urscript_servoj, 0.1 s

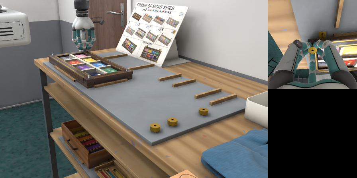R joints -42 58 73 0 49 -168, 546 438 68, 0 0 -100, -87 -50 0, 22, tips 0 -18 146, 17 -5 146, 11 16 146, -11 15 147, -17 -6 146. Torso joints 776. Base. Camera -13 -855 369, 52 78 -36, 83 -55 0
servoj([-0.7320, 1.0142, 1.2697, -0.0008, 0.8557, -2.9301])
rq_move(220)
set_thumb([0.000, -0.018, 0.146])
set_index([0.017, -0.005, 0.146])
set_middle([0.011, 0.016, 0.146])
set_ring([-0.011, 0.015, 0.147])
set_little([-0.017, -0.006, 0.146])
set_torso([0.776])
set_base([0.000, 0.000, 0.0000])

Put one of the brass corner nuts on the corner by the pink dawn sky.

servoj([-0.7314, 1.0208, 1.2669, -0.0012, 0.8507, -2.9302])
rq_move(244)
set_thumb([0.001, -0.008, 0.141])
set_index([0.004, -0.002, 0.139])
set_middle([0.004, 0.004, 0.139])
set_ring([-0.004, 0.002, 0.139])
set_little([-0.006, 0.001, 0.140])
set_base([0.000, 0.000, -0.0001])
